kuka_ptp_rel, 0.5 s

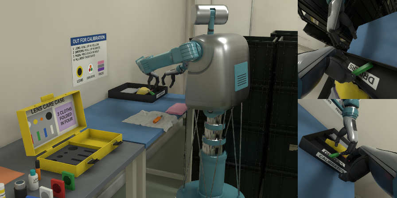R joints 12 13 -21 128 1 -80 17, 467 -143 918, 24 4 -97, 96 16 24, 39, tips 15 19 125, 21 74 126, 4 74 126. L joints 76 2 -77 50 99 -58 -68, 547 -77 905, 14 -8 -99, 20 98 -5, 37, tips 15 -21 124, 21 -73 125, 4 -73 125. Torso joints 325. Base. Camera -937 1838 1462, 60 -76 -26, -78 -62 1

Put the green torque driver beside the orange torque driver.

R: PTP_REL {A1 0.12, A2 -0.03, A3 0.00, A4 0.16, A5 0.01, A6 -0.24, A7 -0.01}
R: GRIP(39.7)
L: PTP_REL {A1 1.37, A2 -3.79, A3 -2.05, A4 -8.16, A5 5.95, A6 -2.46, A7 -10.36}
L: GRIP(37.2)
SET_torso({t1 -1.0})
